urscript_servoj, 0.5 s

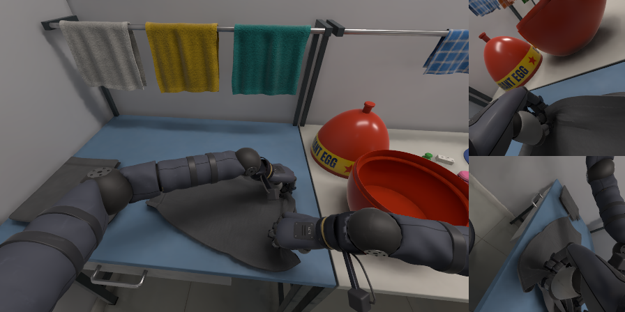R joints 56 67 -78 142 53 -49 -3, 357 -126 827, 28 -3 -96, 21 98 3, 2, tips 16 42 123, 20 60 126, 3 58 125, -13 54 122, -28 54 110. L joints 72 9 -89 79 70 -40 4, 537 -156 795, 5 -12 -99, -37 92 -13, 1, tips 16 -43 121, 21 -58 124, 4 -61 124, -13 -60 122, -28 -62 110. Torso joints 609. Base. Head 0 42. Camera 133 0 1327, 74 0 -67, 0 -100 0
servoj([0.9846, 1.1642, -1.3624, 2.4850, 0.9275, -0.8524, -0.0584]) # right
rq_move(251) # right
set_thumb([0.016, 0.042, 0.123]) # right
set_index([0.020, 0.060, 0.126]) # right
set_middle([0.003, 0.058, 0.125]) # right
set_ring([-0.013, 0.054, 0.122]) # right
set_little([-0.028, 0.054, 0.110]) # right
servoj([1.2544, 0.1489, -1.5507, 1.3736, 1.2170, -0.7055, 0.0739]) # left
rq_move(251) # left
set_thumb([0.016, -0.043, 0.121]) # left
set_index([0.021, -0.058, 0.124]) # left
set_middle([0.004, -0.061, 0.124]) # left
set_ring([-0.013, -0.060, 0.122]) # left
set_little([-0.028, -0.062, 0.110]) # left
set_torso([0.609])
set_base([0.000, 0.000, 0.0000])
set_head([0.0003, 0.7340])

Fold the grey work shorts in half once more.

rq_move(255) # right
set_thumb([0.020, 0.071, 0.108]) # right
set_index([0.019, 0.039, 0.117]) # right
set_middle([0.004, 0.049, 0.121]) # right
set_ring([-0.013, 0.053, 0.121]) # right
servoj([1.2406, 0.1657, -1.5475, 1.3878, 1.2059, -0.6816, 0.0723]) # left
rq_move(255) # left
set_thumb([0.019, -0.067, 0.109]) # left
set_index([0.020, -0.043, 0.118]) # left
set_middle([0.004, -0.052, 0.121]) # left
set_ring([-0.013, -0.056, 0.122]) # left
set_little([-0.028, -0.058, 0.110]) # left
set_base([0.000, 0.000, -0.0003])
